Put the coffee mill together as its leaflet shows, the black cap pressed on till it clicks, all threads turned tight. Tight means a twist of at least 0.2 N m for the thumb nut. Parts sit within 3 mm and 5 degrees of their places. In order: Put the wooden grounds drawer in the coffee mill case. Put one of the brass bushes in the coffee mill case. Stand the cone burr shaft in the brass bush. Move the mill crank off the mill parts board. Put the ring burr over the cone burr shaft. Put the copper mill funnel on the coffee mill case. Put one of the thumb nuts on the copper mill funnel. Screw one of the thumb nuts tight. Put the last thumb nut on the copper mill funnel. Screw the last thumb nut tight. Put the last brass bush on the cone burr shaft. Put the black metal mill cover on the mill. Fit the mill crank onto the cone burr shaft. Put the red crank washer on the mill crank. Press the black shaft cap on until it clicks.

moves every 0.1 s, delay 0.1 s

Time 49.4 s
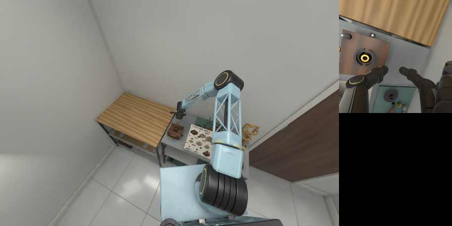C550 R527753445497596528515473595027t500470676i530623659m500520677r470620661e583593383

R513498528510484499500t500505500e494494500
R513497526509482499500t500501499i500503497m500497499r500503497e494495500
R513497523508481498500t500503499i500499501m500493498r500498501e495496500
R513497519507480497500t500500501i500503497m500500501r500503497e496496500
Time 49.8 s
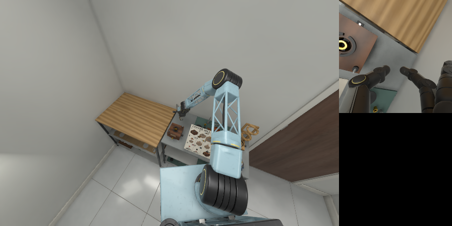C550 R532752457490592538490461591023t500474675i530621660m500521677r470622660e579590383

R515497516505480497500t500503500i500503497m500498500r500503497e497496500
R516497511503479496500t500501500i500505496m500505501r500507494e496496500
R518497507502479496500i500505496r500503497e496495499
R520498504501479495500r500505496
